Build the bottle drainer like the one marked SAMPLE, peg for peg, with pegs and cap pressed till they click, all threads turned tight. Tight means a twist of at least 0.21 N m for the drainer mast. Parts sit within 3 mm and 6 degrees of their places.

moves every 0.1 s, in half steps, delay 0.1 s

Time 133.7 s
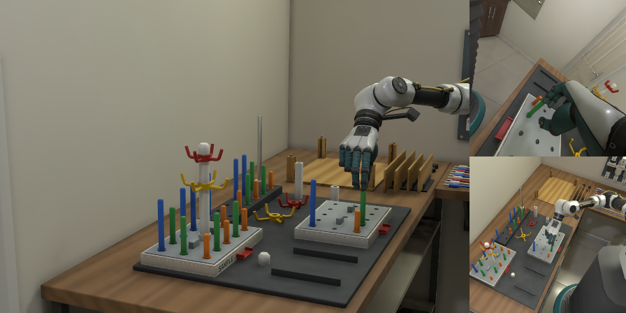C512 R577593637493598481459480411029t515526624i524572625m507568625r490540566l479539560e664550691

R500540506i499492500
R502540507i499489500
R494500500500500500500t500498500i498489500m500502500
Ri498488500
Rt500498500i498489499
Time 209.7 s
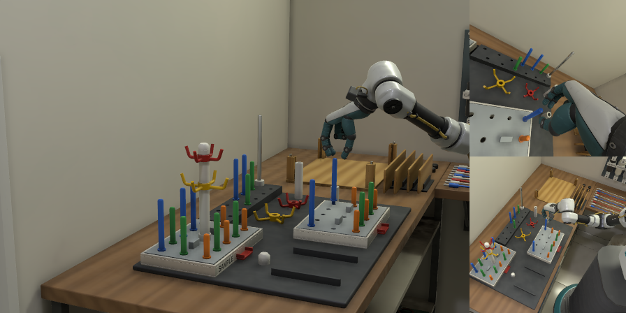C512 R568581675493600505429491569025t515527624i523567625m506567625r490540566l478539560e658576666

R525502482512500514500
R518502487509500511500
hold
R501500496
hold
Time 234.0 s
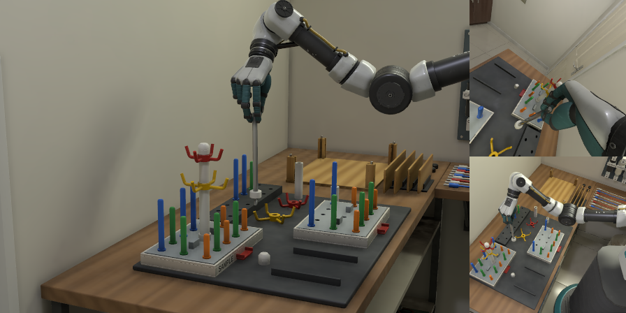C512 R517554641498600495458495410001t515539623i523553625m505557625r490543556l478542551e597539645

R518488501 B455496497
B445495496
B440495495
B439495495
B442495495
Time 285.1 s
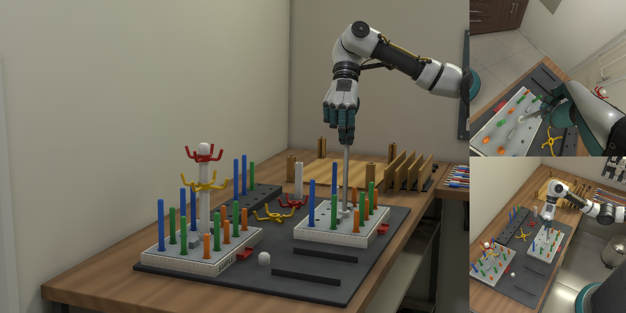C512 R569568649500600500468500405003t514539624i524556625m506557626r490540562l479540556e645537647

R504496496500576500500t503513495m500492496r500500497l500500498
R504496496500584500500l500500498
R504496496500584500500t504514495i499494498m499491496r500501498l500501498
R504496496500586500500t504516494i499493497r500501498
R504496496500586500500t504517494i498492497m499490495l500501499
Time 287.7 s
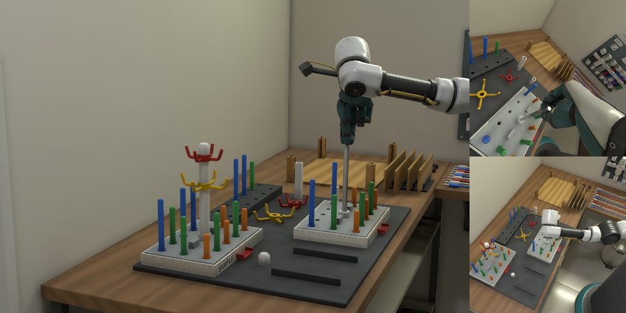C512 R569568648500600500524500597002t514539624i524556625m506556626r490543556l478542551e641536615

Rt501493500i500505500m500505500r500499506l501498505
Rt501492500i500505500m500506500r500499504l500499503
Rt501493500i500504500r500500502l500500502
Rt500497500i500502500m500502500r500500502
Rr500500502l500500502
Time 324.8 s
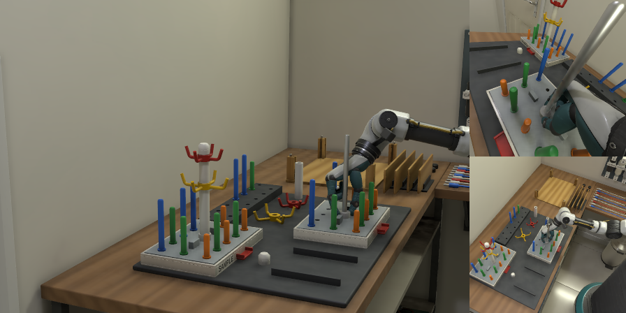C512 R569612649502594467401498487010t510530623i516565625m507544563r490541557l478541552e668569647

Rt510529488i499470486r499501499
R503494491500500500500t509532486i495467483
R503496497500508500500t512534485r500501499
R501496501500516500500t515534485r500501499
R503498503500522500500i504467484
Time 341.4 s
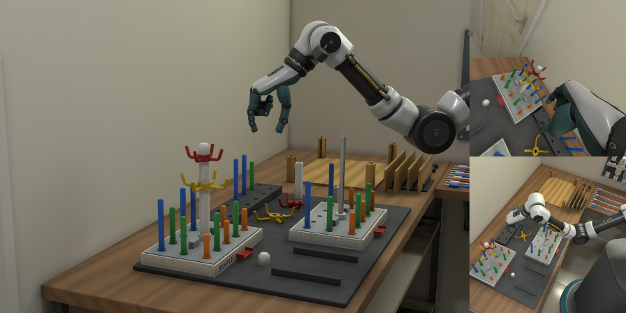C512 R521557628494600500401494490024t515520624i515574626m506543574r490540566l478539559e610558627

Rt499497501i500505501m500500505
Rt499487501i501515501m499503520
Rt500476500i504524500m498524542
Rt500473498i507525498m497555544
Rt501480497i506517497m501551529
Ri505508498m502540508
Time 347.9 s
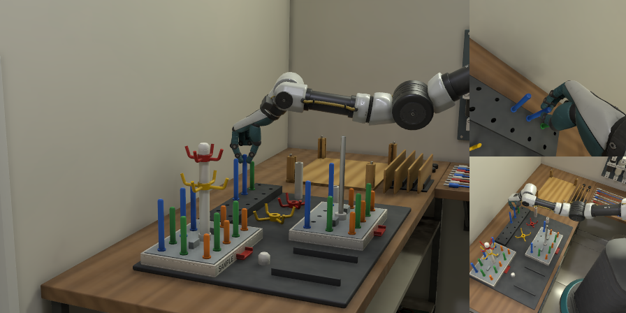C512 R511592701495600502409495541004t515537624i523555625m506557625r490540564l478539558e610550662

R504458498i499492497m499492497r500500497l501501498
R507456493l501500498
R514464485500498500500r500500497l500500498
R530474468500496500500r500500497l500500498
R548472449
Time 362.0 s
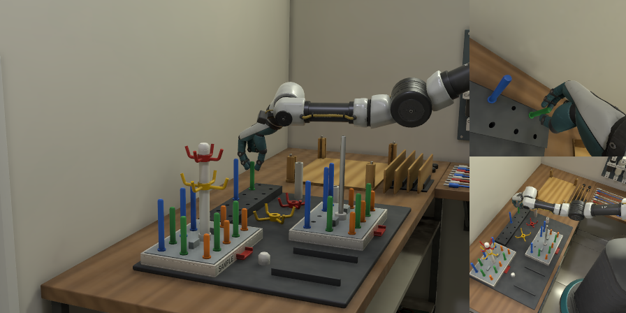C512 R516599713502599511417495556010t515533624i524559625m506558625r490540566l479539560e609548661

Rt500503500
Rt499504500
Rt500503499i499498499m500498499
Rt501509497i499495498m499494497r500500498l500500498
Rt502515494i498493497m499491496r500500497
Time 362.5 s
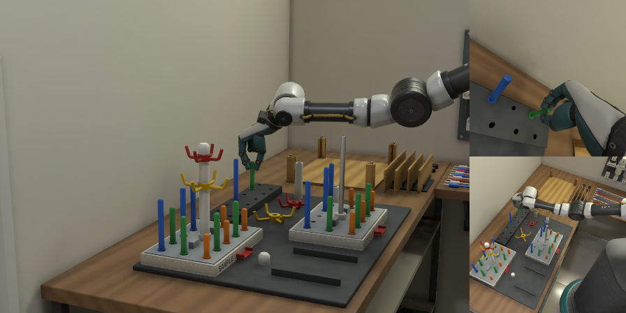C512 R516599713502599511417495556006t515535624i524556625m507556625r490540566l479539560e609548661

Rl501500497
R503488497t501514495i499493498r500500497
R503472497r500500497l501501497
R504456496i499492497r500500497
R508458491500502500500r500500497l500500498
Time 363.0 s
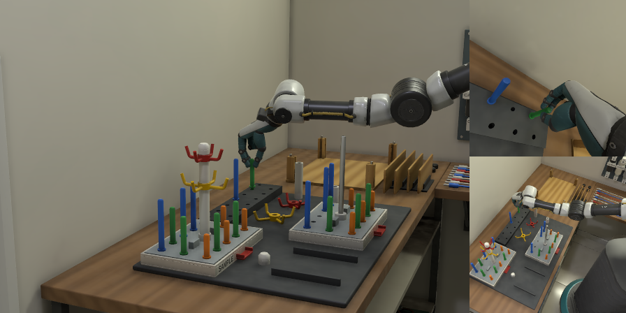C512 R516595713502599512417495556003t516537623i524555625m506554625r490540561l479540555e610549662

R512468481500506500500r500500497l500500498
R521476457500512500500
R532478434500516500500i498494498r500501498l500501498
R541478413500518500500t500513496m500494497
R547476401500522500500t500514495m500493497
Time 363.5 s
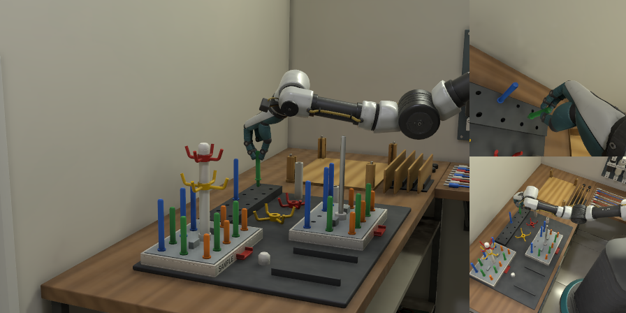C512 R520590704502599512422494563003t516537623i524555625m506554625r491540558l479540552e614555661

R549476395501524499500i498493497r499501499l500501499
R549478395500524497500
R551478394499524499500r499501499
R552478395499524499500
R555482395500526500500
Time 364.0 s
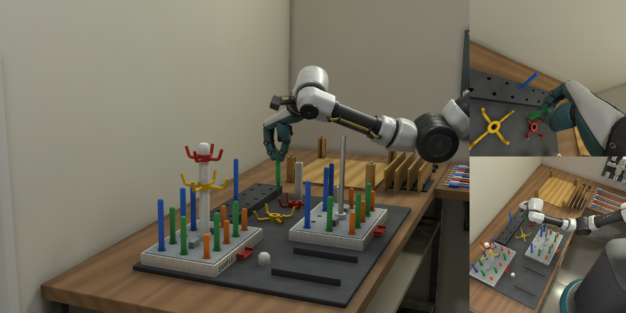C512 R532585678504599511437494577003t516537624i523555625m506554625r490542556l478542551e620567648

R555488395500528500500r500502499
R552498392500530497500
R545506394500532497500
R538510396500532500500
R533514404500528500500
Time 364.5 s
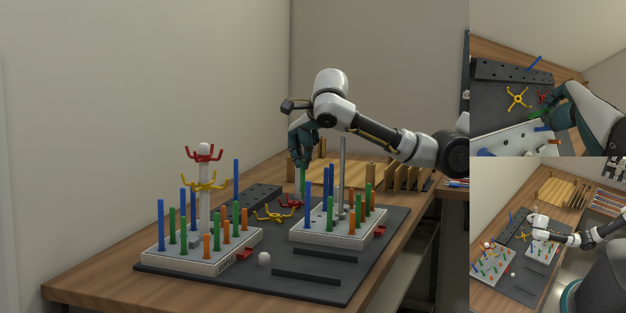C512 R545585653507599509458494591003t516537624i523555625m506554625r490543556l478542551e624572627

R526514426499524499500
R518514451500518497500
R509520476
R504522490
R503514497
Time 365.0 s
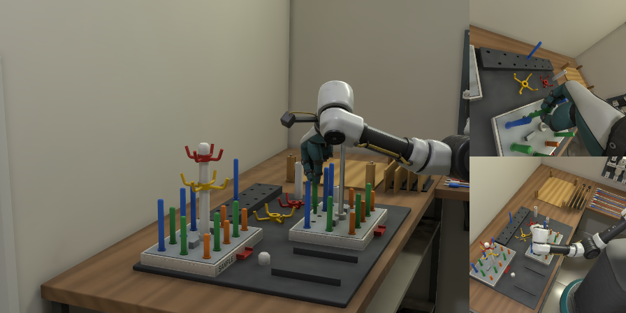C512 R550590639509599508473494596003t516537624i523555625m506554625r490543556l478542551e627572614

hold
hold
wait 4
R500498500
hold
hold
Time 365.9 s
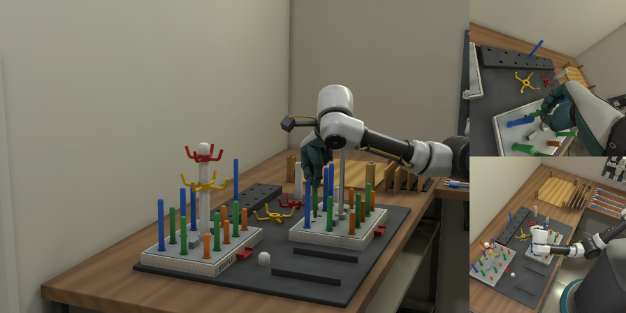C512 R550591639509599508472495596003t516537624i523555625m506554625r490543556l478542551e627572614

R501496499
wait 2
R500500497
R497502497
R499504499
R501504499
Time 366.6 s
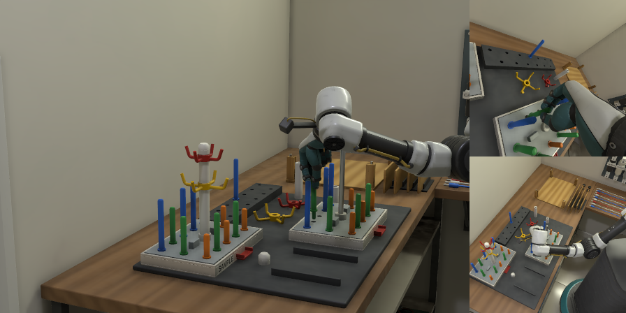C512 R549592639509599508472495596003t516537624i523555625m506554625r490543556l478542551e627572614

R501506499
R503510497
R504518498500500503500
R506524500499500504500
hold
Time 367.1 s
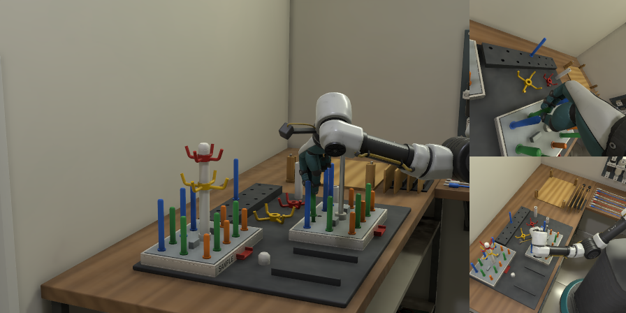C512 R549596639508599508473494596003t515537624i523555625m506554625r490543556l478542551e628573614

R504504498
hold
hold
Rt500507498i499497499m500496498
R503496497t500499500i500499500m500499500
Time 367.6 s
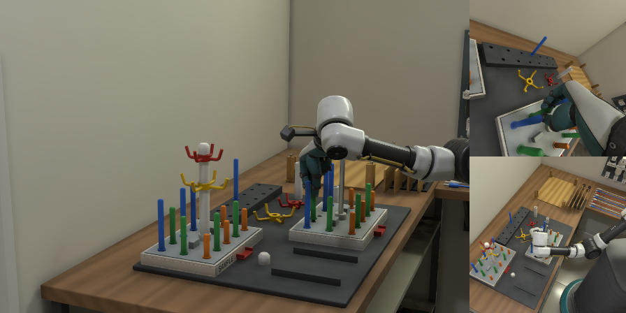C512 R549597639507599508473495596004t515536624i523555625m506554625r490543556l478542551e629574614

Rt500498500i500502500m500502500
Rt500496500i500504500m500504500
Rt500491500i500511500m500513500r500499502l500499501
Rt500490500i500511500m500514500r500496503l500499503
Rt500495500i500507500m500509500r500499505l500499503
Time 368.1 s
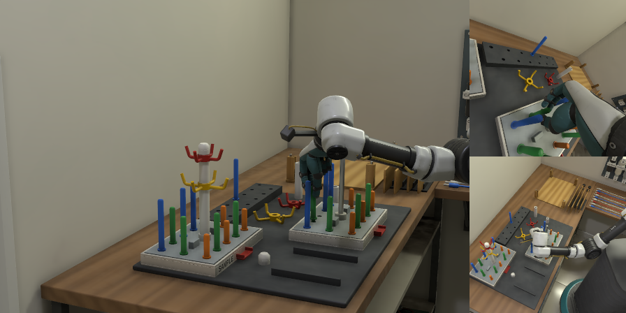C512 R549597639507599507473495596019t515529624i523563625m506563625r490543557l478541552e629574614

Rm500502500r500499503l501498506
R503486500r500501505
R501468499r500499505l500500503
R500456500499498501500r500499505l500500502
R499456501496494502500r500500502
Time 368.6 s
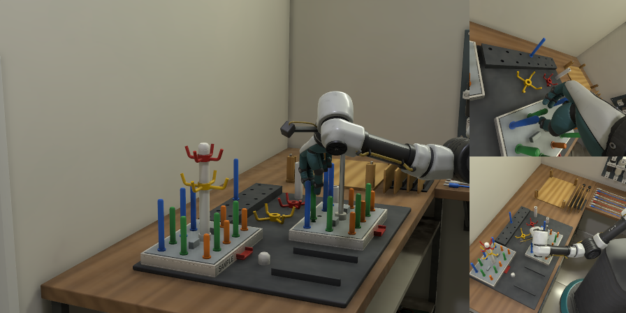C512 R549592639507599507472495596026t515526624i523567625m506568625r490540565l478539558e628573614

R499468507490486499500r500500501
R496484513484478499500l501500501
R495496517482472499500
R493502519479470499500
R493500516479472499500
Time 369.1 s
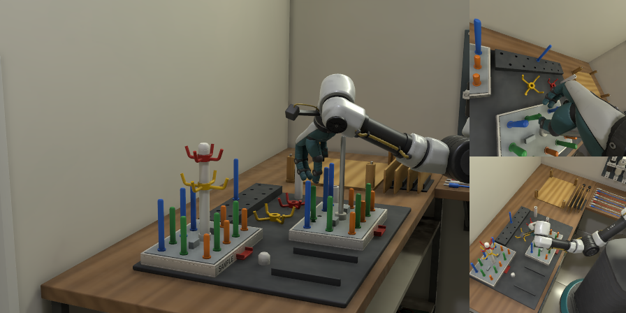C512 R547589642508600495455508589026t515526624i523567625m506568625r490540566l479539560e627574621

R495498511482476499500
R496498507487482499500
R499498504492488500500
R501498501496494502500
R501498499
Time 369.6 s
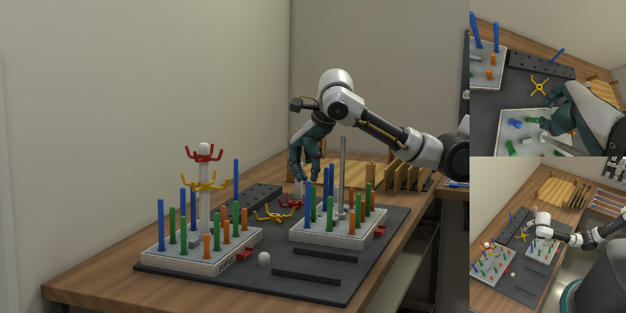C512 R546590644510599486443517580026t515526624i523567625m506568625r490540566l479539560e627575628

hold
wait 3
R503508497
R503520497
R504526498
R506520500
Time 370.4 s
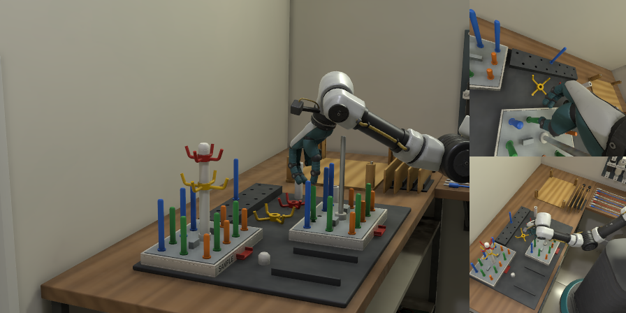C512 R546592644509599486443517580027t515526624i523567625m506568625r490540566l479539560e628575628

R507526501
R506530500t500502500
R503532500t500503501
R503536497
Rt500505501
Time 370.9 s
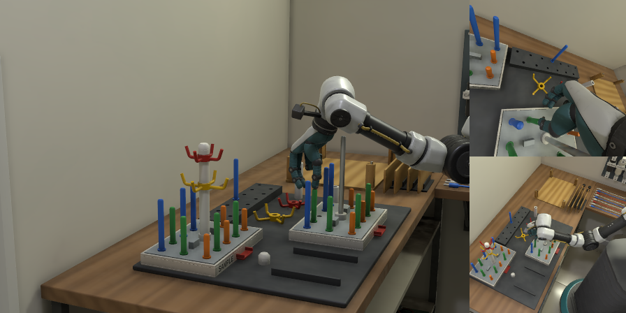C512 R546594645508598485442517580029t515523624i523567625m506568625r490540566l479539560e629576629

R504534496
R504518496t501506500
R504500496
R503496497t501505500
hold
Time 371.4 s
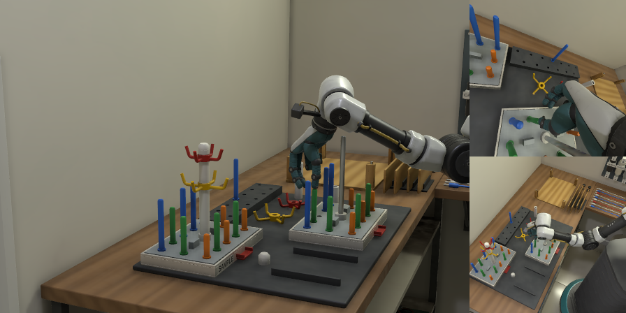C512 R546593644510598484443519580025t515527625i523567625m506568625r490540566l479539560e628576629

hold
hold
Rt501502499
R503492500501498501500
R499478504501496501500t500501499
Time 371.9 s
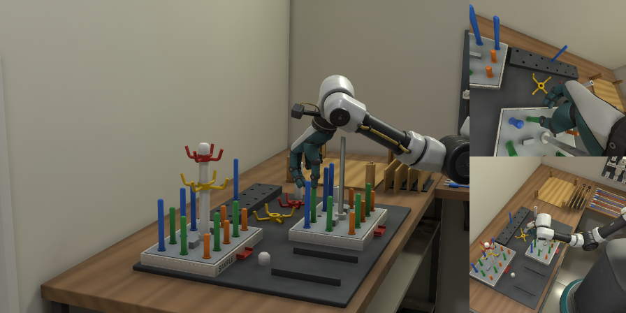C512 R546593644510598485443517580024t515528625i523567625m506568625r490540566l479539560e628576629

R485466519501490501500t500498499
R464460543503484503500t499497500
R445462567506480503500
R436466580507480504500
R433466582509480508500
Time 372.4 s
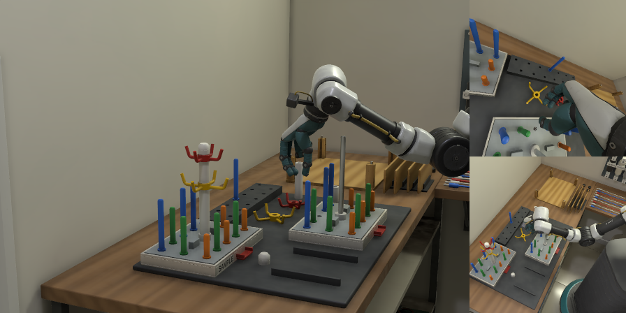C512 R540587652510599489435515574026t515527624i523567625m506568625r490540566l479539560e623572636

R431464581510478512500
R429470578512476514500
R423484579513470515500
R423500576510468515500
R426508576507470513500
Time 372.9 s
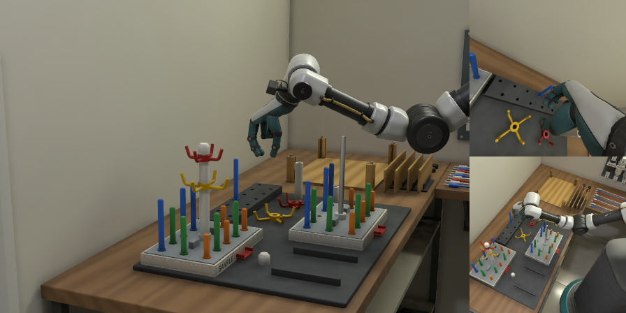C512 R519581675502600499418502557026t515527624i523567625m506568625r490540566l479539560e612558650

R437512567505474510500
R452512551503478508500
R471514531503486506500
R489520512502492504500
R499528499
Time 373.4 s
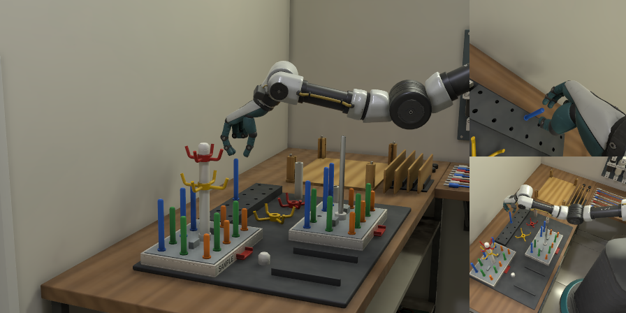C512 R506585689496600502409496542026t515527624i523567625m506568625r490540566l479539560e606548654

R503536497501500501500
R503528497
R504514498
hold
hold
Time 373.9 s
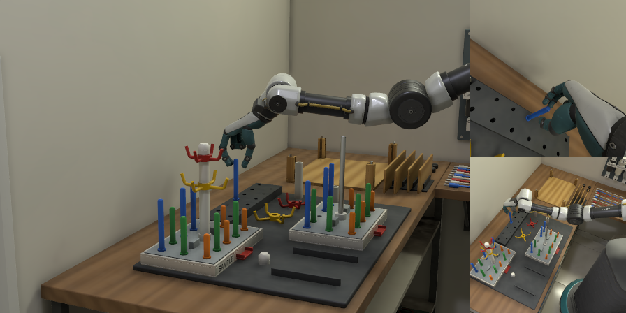C512 R505592689496600502409495541026t515527624i523567625m506568625r490540566l479539560e606548654

R503496497
hold
hold
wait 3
R506494497
hold
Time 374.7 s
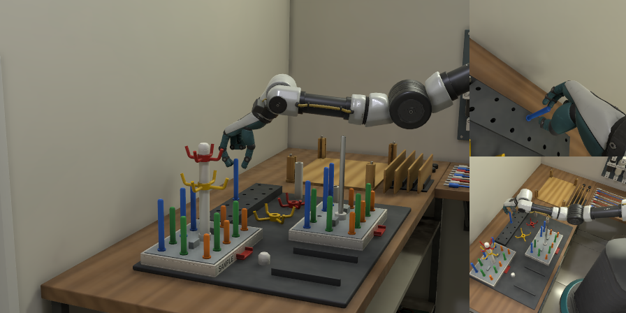C512 R505592689495600502409495541026t515527624i523567625m506568625r490540566l479539560e606549654

hold
hold
Rt500504500i500496500m500495500
hold
Rt500504500m500495500
Rt500504500i500496500m500495500
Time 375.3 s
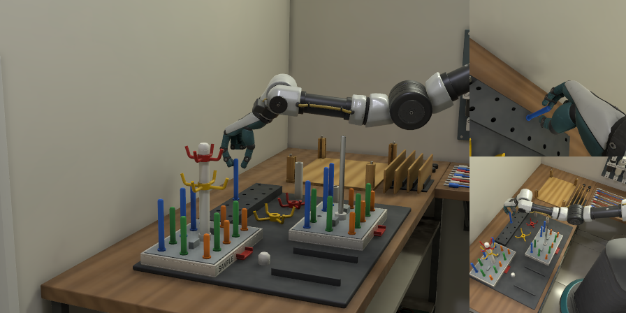C512 R505592689496600502409495541018t515530624i523564625m506563625r490540566l479539560e606549654

Ri500496500m500495500
Rt500503500i500496500m500495500
Rt500504500i500496500m500496500
Ri500496500
Rt500504500
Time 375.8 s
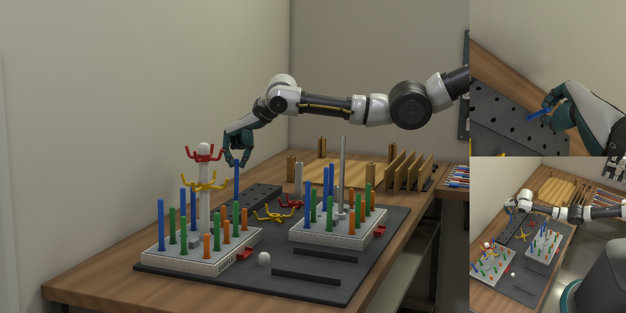C512 R505592689496600502409495541008t515535624i524558625m506556625r490540566l479539560e606549654

Rt501504499m500498499l500500499
Rt501511496i499496498m499495497r500500497l500500498
Rt502516494i498493497m499492496l501500497
R503492497r500500497
R503476497i498491497r500500497l501501497
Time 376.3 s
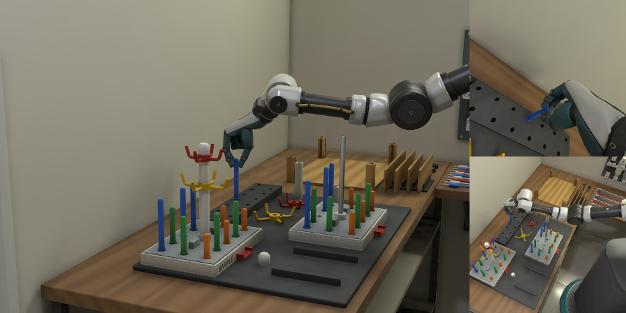C512 R505592689496600502409495541003t515538623i523558625m506554624r490540563l479539557e606549654

R506456497500498500500r500500497
R513448495500490500500t501514495m500495498r500500497l500500498
R524452489500480500500r500500497l500500498
R542454479500470500500
R559452467500464500500r500501497l500501498
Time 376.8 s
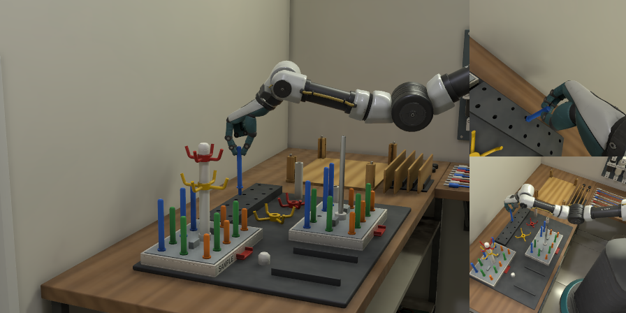C512 R509582687495600502405495530003t515538624i523558625m506554624r490540559l479540553e610552658

R572452458500460500500
R578454455500460500500
R576462451499460499500r500501499l500501499
R574470448499460499500
R572482444497460500500
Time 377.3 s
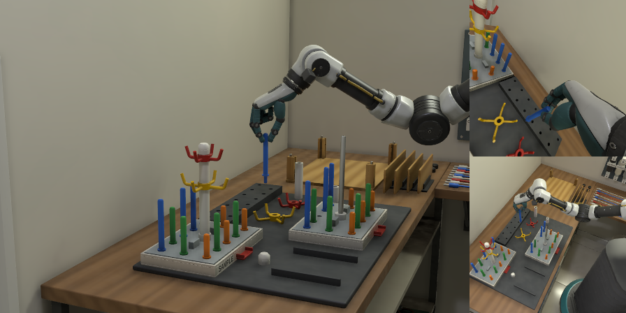C512 R527572676494600501400494496003t515538624i523558625m506554624r490541557l478541552e625561671

R572492441499460499500i499490496m500495498r499501499
R575506436499458499500
R574516430499460499500
R576524426497460500500
R574530427499460499500
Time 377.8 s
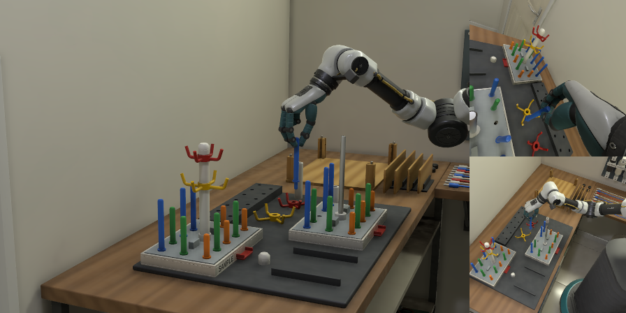C512 R543574662494600499406494466003t515538624i524557625m506554624r490542556l478542551e636564680

R562530437499462499500
R545528452499466499500
R526528472499478499500
R510528487499488499500
R501520496
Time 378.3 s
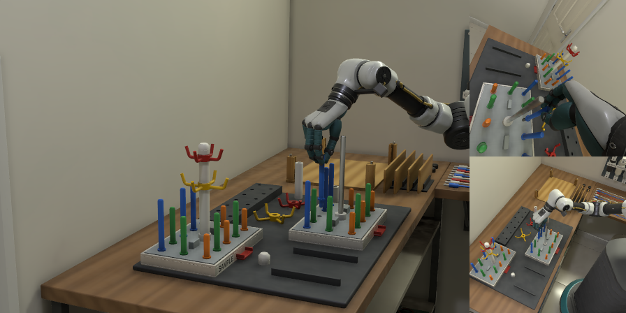C512 R555582651496600498419495442003t515538624i524557625m506554624r490542556l478542551e647566684

hold
hold
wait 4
R499498499
hold
hold
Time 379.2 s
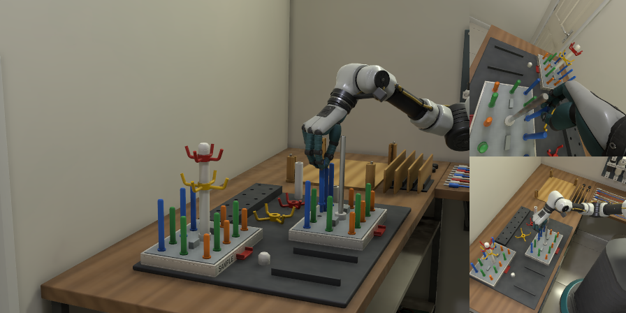C512 R555584651496600497419495441003t515538624i524557625m506554624r490542556l478542551e647567683

hold
R497500497
R494502497
R494504497
R497504497
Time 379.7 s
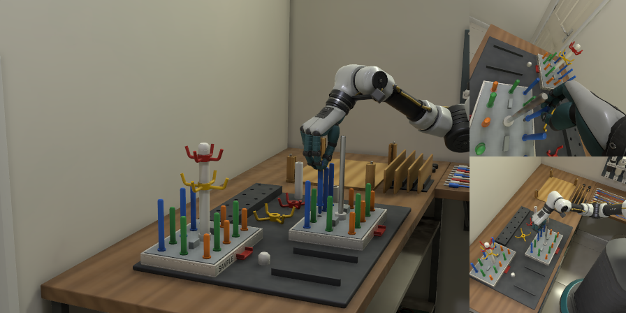C512 R554585651496600497419495441003t515538624i524557625m506554624r490542556l478542551e647568682

R500506497
R501510499
R501520499
R501524499
hold
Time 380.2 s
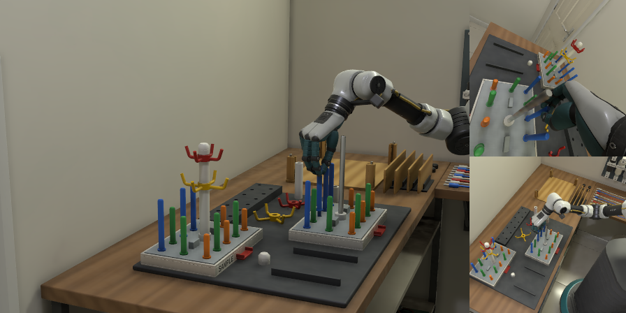C512 R554588651496600497419495441002t515538623i524557625m506554624r490542556l478542551e647569681

R503506497500500500500
R501498499
hold
hold
Rt501509497i498493497m500498500r500501499
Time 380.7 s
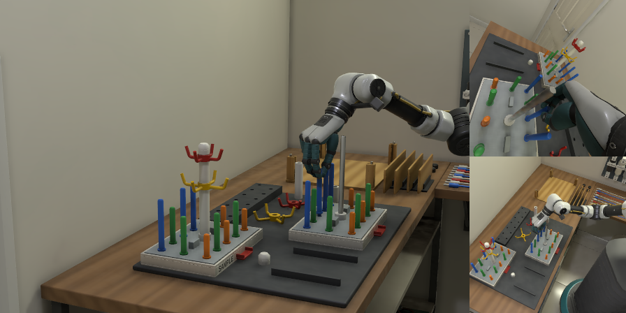C512 R554589651496600497419495441004t515537624i524557625m506554625r490543556l478542551e648570680

hold
Rt501504499i499496499m500499500
Rt500501500i500499500m500499499r500499500
Rt500498500i500502500m500502499
Rt500496500i500504500m500504500
Rt500490500i500510500m500513500r500499502l500499501
R500496497i500511500m500514500r500499503l500499504
Ri500506500m500509500r500499507l500499503
Ri499501500l501499505
